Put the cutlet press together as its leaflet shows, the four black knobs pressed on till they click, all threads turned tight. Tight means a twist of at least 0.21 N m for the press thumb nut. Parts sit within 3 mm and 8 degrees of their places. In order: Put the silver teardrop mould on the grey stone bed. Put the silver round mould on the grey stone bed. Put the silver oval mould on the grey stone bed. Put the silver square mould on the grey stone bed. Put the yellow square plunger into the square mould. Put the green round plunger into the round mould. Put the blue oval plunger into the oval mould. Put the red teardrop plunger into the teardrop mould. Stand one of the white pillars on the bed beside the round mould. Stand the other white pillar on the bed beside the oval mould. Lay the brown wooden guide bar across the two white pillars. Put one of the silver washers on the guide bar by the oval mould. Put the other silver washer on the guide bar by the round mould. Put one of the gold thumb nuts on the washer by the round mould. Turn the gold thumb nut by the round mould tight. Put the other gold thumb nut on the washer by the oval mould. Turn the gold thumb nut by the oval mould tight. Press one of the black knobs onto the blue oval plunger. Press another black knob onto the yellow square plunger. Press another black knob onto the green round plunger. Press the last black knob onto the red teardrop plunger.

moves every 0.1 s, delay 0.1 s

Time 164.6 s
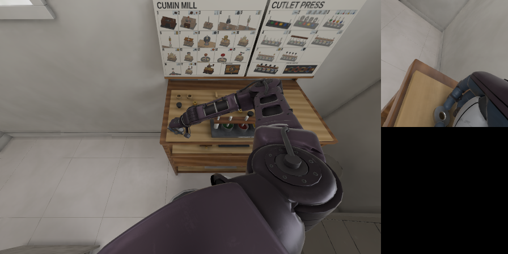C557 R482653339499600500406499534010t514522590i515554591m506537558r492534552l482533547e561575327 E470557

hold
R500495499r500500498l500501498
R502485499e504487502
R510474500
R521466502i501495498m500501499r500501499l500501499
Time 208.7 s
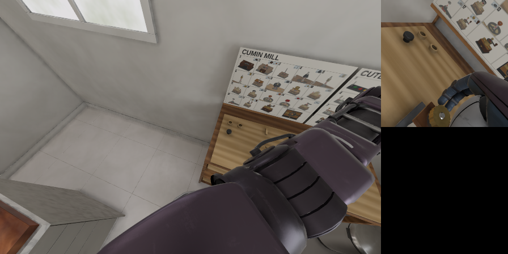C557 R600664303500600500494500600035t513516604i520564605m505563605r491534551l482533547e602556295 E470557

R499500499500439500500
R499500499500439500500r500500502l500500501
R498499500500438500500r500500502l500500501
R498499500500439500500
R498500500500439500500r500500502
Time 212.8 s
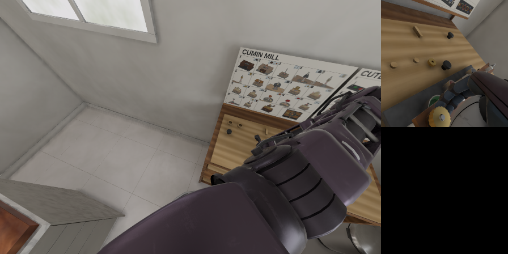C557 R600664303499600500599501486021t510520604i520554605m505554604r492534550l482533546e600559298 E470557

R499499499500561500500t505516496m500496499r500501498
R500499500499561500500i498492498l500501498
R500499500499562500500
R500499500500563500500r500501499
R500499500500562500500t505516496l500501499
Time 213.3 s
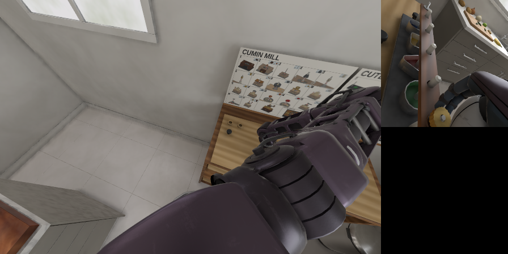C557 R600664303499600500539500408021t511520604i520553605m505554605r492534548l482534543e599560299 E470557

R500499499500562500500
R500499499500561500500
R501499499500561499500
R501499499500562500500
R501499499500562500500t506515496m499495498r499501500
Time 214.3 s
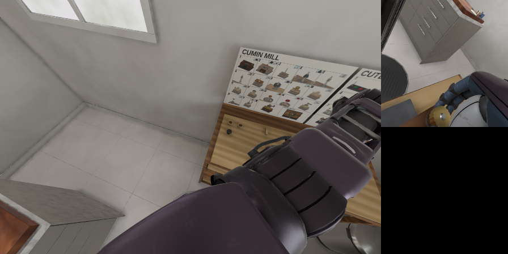C557 R599664303499600500401499510021t513522604i520555606m504555605r491536547l482535542e601559296 E470557

R500499498500562500500t502514497i498489497
R500499498499562500500
R500499498499562500500
R500499498499562499500
R500499498500562499500
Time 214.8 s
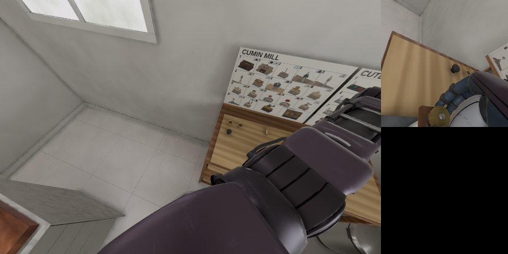C557 R599664303499600500459499591021t513522605i520555606m504554605r491536547l482535542e601556295 E470557

R500499499500561499500
R500499499500555500500
R499499499499546500500
R499499498499531500500
R499499499499515499500t501514496i499489496m501495498
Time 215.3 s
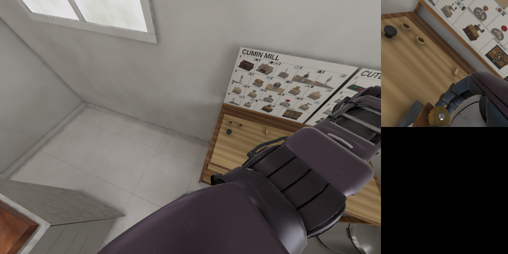C557 R600664303499600500546500589021t514521605i520555606m504554605r491536547l482535542e601557296 E470557

R499499499500504499500t500511497i499490497m501496499
Rt500509497i499491497m501498499
hold
Rt500507498i499494498m500498499
R499500499t500503500i499498500m500499500
Rt500499500i500501500m500501500
R499500499t500497500i500503500m500503500
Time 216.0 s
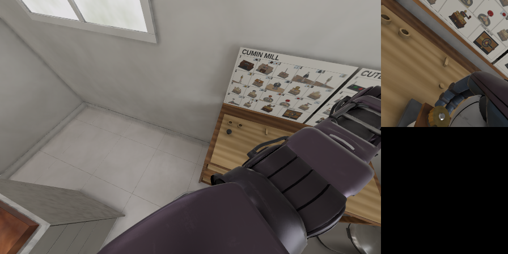C557 R600664303500600500553500585023t513520604i521556606m505555605r491536547l482535542e601557296 E470557

R499500499500498500500t500495500i500505500m500505500
R499500500500488500500t500494500i499508499m500508500r500500501l500499503
R499500500500474500500t500497500i499506499m500505500r500498505
R499499501500458500500i499503499r500499504l501498505
R499499500500446500500t500501500i500499500r501497504l500499502
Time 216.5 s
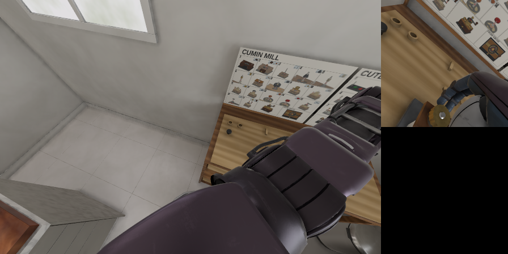C557 R600664303500600500532500595036t513515604i520564605m505563605r491535550l481534545e601557295 E470557

R499499500500440500500i500499500r501498503l501498503
R499500499500439500500r500499503
R499499500500438500500
R499499500500438500500l500500501
R499499500500438500500r500501501
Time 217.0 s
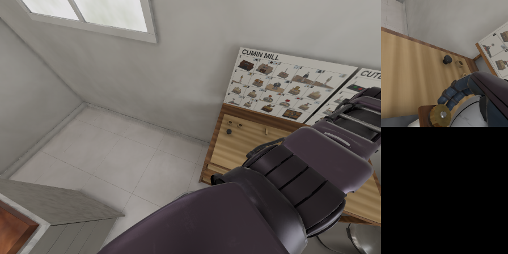C557 R600664303500600500446500584034t513516604i520563605m505563605r492533554l482532548e601557295 E470557

R498500500500439500500
R498500500500439500500l500501501
R499500500499439500500
R499499501499439500500
R499499501500439500500
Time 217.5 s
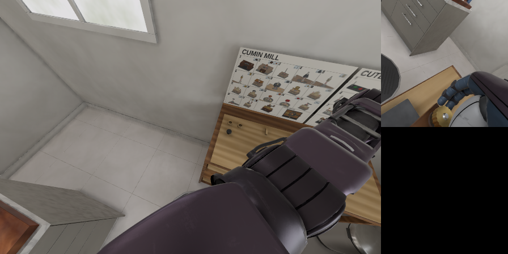C557 R600664302499600500401499486034t513516604i520563605m505563605r492534555l482533550e600560296 E470557

R498499501500438500500
R498499501500439500500
R498499501500439499500
R498499501500438500500
R498499501500438500500
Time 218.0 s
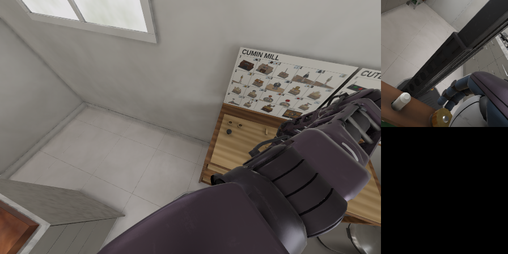C557 R600664302500600500462500408034t513516604i520563605m505563605r492534555l482533550e599561298 E470557

R498499502500439500500
R498500501501438500500
R497500501501438500500
R497499500500438500500
R497499500500438499500
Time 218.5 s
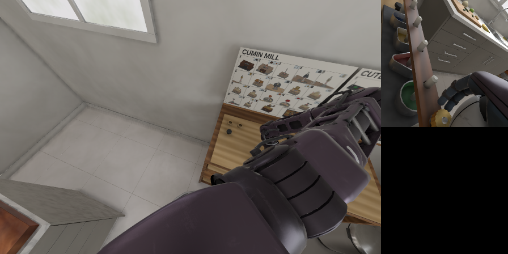C557 R600664303499600500561500420034t513516604i520563605m505563605r492534555l482533550e599560299 E470557

R498499500501439500500t499500500
R497500500501441500500
R497499500500449500500
R497499499500461500500
R498499499500477500500
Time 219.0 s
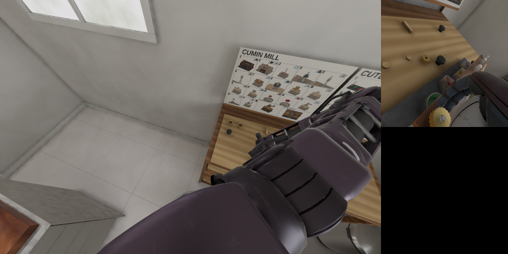C557 R600664303500600500600500503035t512516604i520563605m505563605r492534555l482533550e600559298 E470557

hold
hold
hold
Rt500505500i500490500m500491500
hold
Rt500505500i500495500m500496500
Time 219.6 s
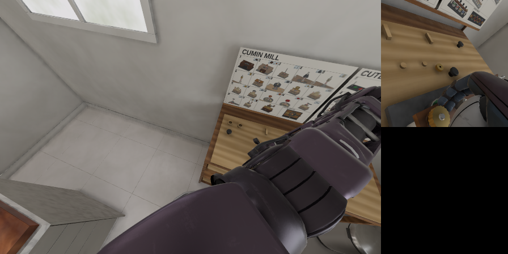C557 R600664303500600500599500516028t512518604i520559605m505559605r492534555l482533550e600559297 E470557

Rt500502500i500499500m500497500
Rt501505499i500498499m500499499
Rt501511498i499494499m500496499r500500498l501500498
Rt501513497i499493498m500495498
Rt501509498i499495499m500496499r500500497
Rt501510498i499493499m500495499l501500498
Rr500500498
R499500500500507500500r500500498l500500498
R499500500500519500500
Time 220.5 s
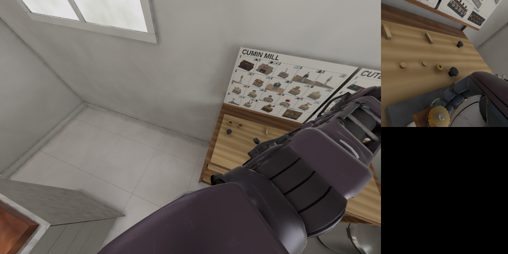C557 R600664303500600500599500516022t512520605i520555606m506554605r492534552l483533547e600559297 E470557

R499500500500534500500t502511497i499494498r500500498l500500498
R499500500500548500500
R499500500500557500500t503513497m499496498r500500498l500501498
R499500501500561500500t504516496m499496498r500501498
R500500501499562500500t504517496i499494498m499495498
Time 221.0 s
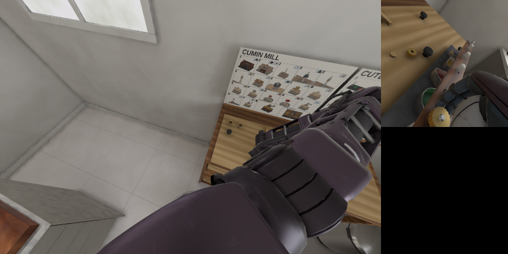C557 R600664303500600500591500458022t511520604i520554605m506553605r492534550l482533544e599560298 E470557

R500499500499562500500l500501499
R500499500500562500500r500501499
R501499500500562500500t505516496i499493498
R501499500500561500500
R501499500500561500500
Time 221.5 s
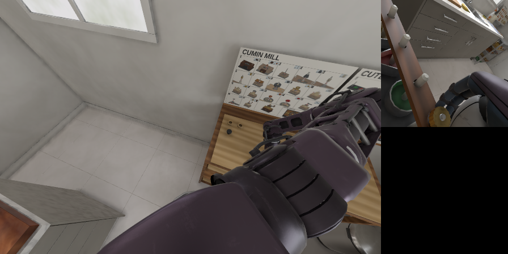C557 R599664303499600500498500400021t511521604i520554605m504554605r492535548l482535543e599561298 E470557

R501499499500562499500r499501499
R502499499500562499500
R502499499500562500500
R502499499500561500500
R501499498500561500500
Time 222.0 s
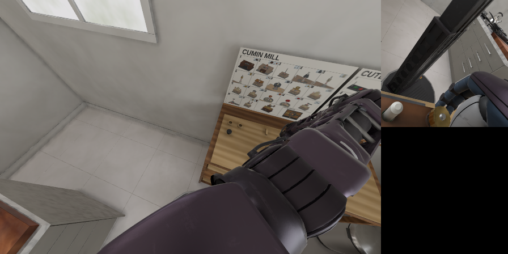C557 R599664303499600500413499451021t511521604i520555605m504554605r491536547l482535543e600560296 E470557

R501499498500562499500
R501499498500562500500
R501499497499561500500
R500499497499561500500t505514496i499490497m500494497
R500499497499561499500
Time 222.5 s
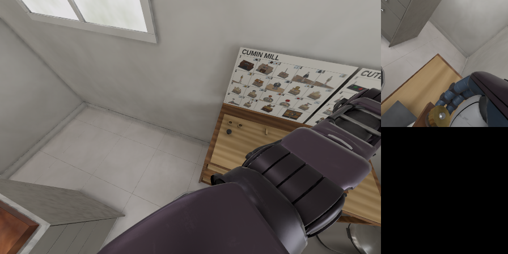C557 R599664303499600500413499550021t512522604i520556606m504554605r491536547l482535543e601558295 E470557

R499499497500562499500
R499499497500562499500
R499499498500562500500
R498499498499561500500
R498499498499556500500
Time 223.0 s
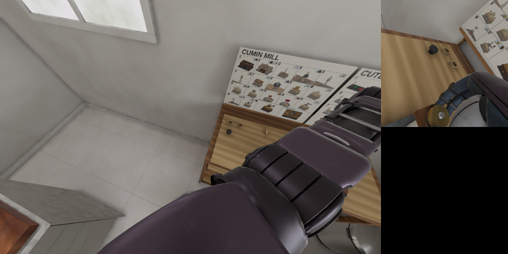C557 R600664303499600501499499600020t513521604i521555606m504553604r491536547l482535543e601557296 E470557

R498499498499546500500t502514496m501496499
R498499499500531500500
R497499499500516499500
Rt502513497m500496499
Rt502511497i498491497m500497499
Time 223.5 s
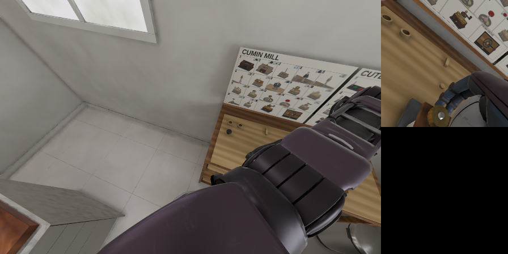C557 R600664303500600500553500585020t513521604i521555606m505553605r491536547l482535543e600557296 E470557

Rt502509498i498492497
Rt502507498i498494498m500498499
Rt501502500i499498500m500499500
R498500500t500499500i500501500m500501500
Rt500497500i501503500m500503500
R498500500500498500500t500495500i501505500m500505500
R499500500500487500500t500494500i500507500m500508500r500499504l500500502
R499500500500474500500t500497500i499505500m500507500r500499503l500499503
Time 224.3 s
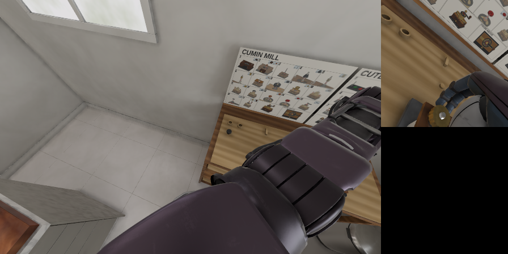C557 R600664303500600500548500588031t512516604i521561606m505559605r491536547l482535543e601558296 E470557

R500500500500458500500i499502500m500504500r500498506l501498505
R499499500500446500500m500501500r500500503l500499503
R499499499500440500500r500500503l500500503
R499499499500439500500r500500502l500500501
R499500500500439500500l500500501
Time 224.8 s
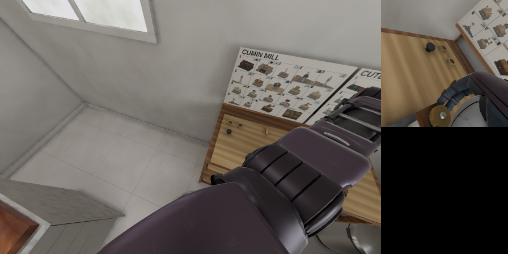C557 R600665303500600500464500593035t512515604i520563606m505563605r491535553l482533548e601557296 E470557

R499499500500438500500r500500502l501500501
R499499500500438500500
R499499500500439500500r500500501
R499500500500439500500l500500501
R499499500500439500500
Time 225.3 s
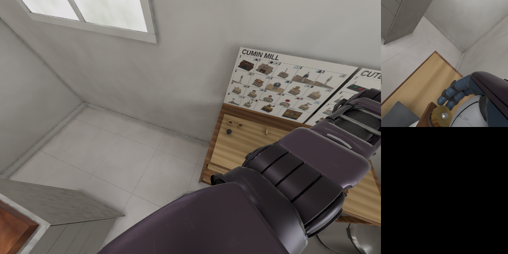C557 R600665303499600501401499517035t512515604i520563606m505563605r491534555l482533549e600559296 E470557

R499499501500438500500
R498499501500438499500
R498499501500439499500
R498499501500439499500
R498499501499439500500
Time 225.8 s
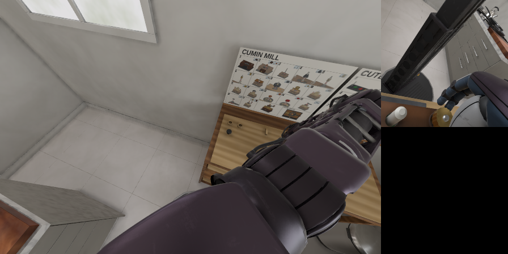C557 R600665302500600501428500431035t512515604i520563606m505563605r491534555l482533550e600561297 E470557

R498499501499438500500
R498499501500439500500
R498500501500438500500
R498499501500439499500
R497499501501438499500
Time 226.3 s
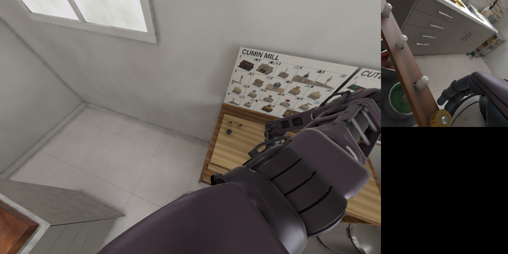C557 R600665303499600499523500403035t512515604i520563606m505563605r491534555l482533550e599561299 E470557

R497499500501438500500
R498500499500439500500
R498499500500439500500
R498499500500440500500
R497499500500449500500
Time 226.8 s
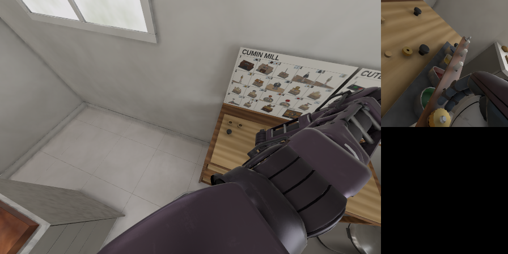C557 R600664303499600500598500480035t512515604i520563606m505563605r491534555l482533550e599559298 E470557

R498500499500461500500
R498500499501478500500
R499500499501491500500
hold
R499499500
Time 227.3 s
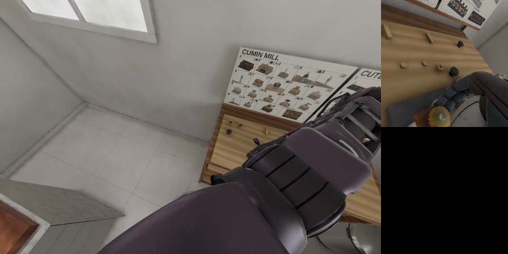C557 R600665303499600500599501516035t512515604i520563606m505563605r491534555l482533550e600559297 E470557

R498499500
Rt500510500i500494499m500490500
hold
Rt500504500i500494500m500495500
Rt501498500i500496500m500497500
Ri500496501m500500499
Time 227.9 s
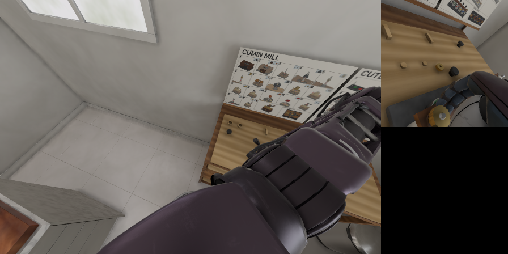C557 R600664303499600500599501516024t512520605i520557605m505556605r491534555l482533550e600559297 E470557

Rt501504499i499500499m500498499
Rt501511498i499497499m500496499r500500499l500500499
Rt501516496i499495498m500494498r500500497l501500498
Rt501516496i499493498m500493498
Rl501500498
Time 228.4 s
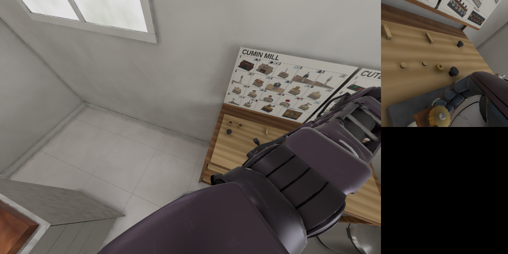C557 R600664303499600500599501516021t512522604i520556605m505554605r491534553l482533548e600559297 E470557

R500500500500507500500r500500498l500500498
R500499500500521500500r500500498
R500499500500538500500r500500498l500500498
R500500500499551500500
R500500500499559500500m499493497r500500498l500501498
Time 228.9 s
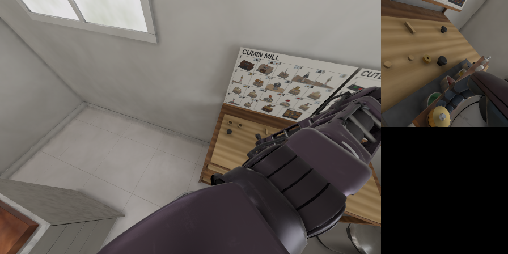C557 R600665303499600500596501473021t511521604i520555605m506554605r492534551l482533546e600560298 E470557

R500499500499562500500
R500499500500562500500t504516496i500495499r500501498l500501498
R500499500500562500500
R500499499500562500500
R500499499499562500500t505516496i499496499r500501499l500501499
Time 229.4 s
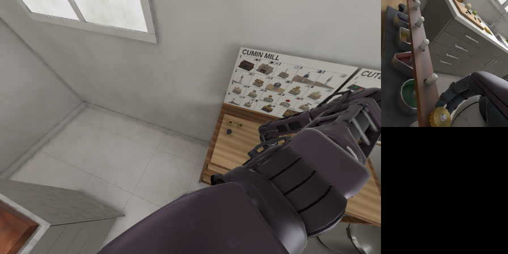C557 R600665303499600500536500407021t510521604i520555605m505554605r492535548l482535544e599561299 E470557

R501499500499562500500
R501499499500562500500
R501499499500562499500
R501499499500562499500
R501499499500562500500
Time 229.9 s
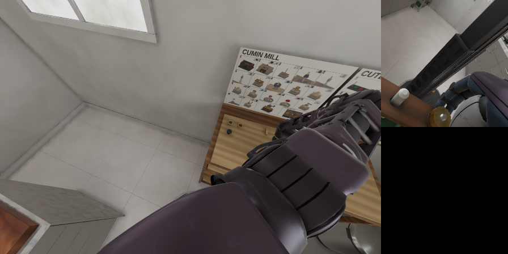C557 R599665303500600500430499429021t511521604i520555605m505554605r492536548l481535543e600561297 E470557

R501499499500562500500
R501499498500562500500
R501499498500562500500
R500499498500562500500
R500499498500563499500
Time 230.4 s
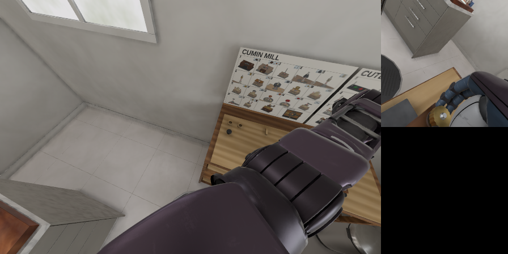C557 R599665303499600500403499524021t512522604i520556605m505555605r492536548l481535543e601559295 E470557

R500499498500562499500t504514496i499493498m500492496r500501499
R500499498500562499500
R500499498500562500500
R499499498500562500500
R499499498499562500500
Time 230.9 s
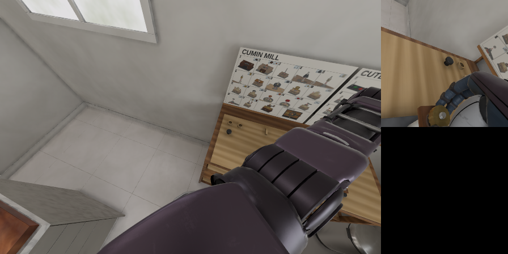C557 R600665303499600501471499596021t514522604i520556605m505554604r492536547l481535543e601557295 E470557

R499499499499562500500
R498499499499557500500
R498499499500549499500
R498499499500535499500
R498499499500518500500
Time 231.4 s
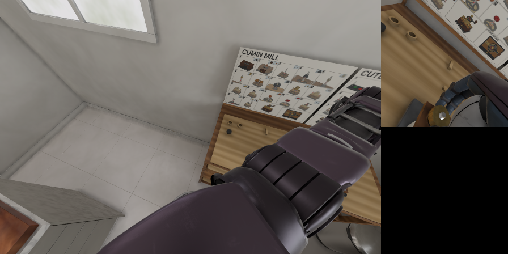C557 R600665303500600500551500586021t513522604i520556605m505554604r492536547l481535543e601557296 E470557

Rt501514496
hold
hold
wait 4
R499497499t501507499i500497500m500496499
R499496499t500499500i500499500m500499500
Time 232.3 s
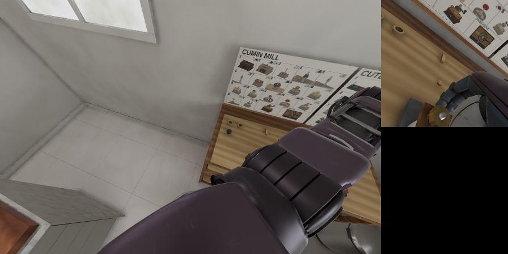C557 R600665303499600500559500581021t512522604i520556605m505554604r492536547l481535543e600558296 E470557

Rt500498500i500502500m500502500
R498497500500498499500t500496500i500504500m500504500
R498498500500484499500t500495500i500506500m500506500r500500501l500500501
R499499500500467500500m500506500r500497503l501498504
R500500500500452500500t500498500i500502500m500504500r500499504l500499503
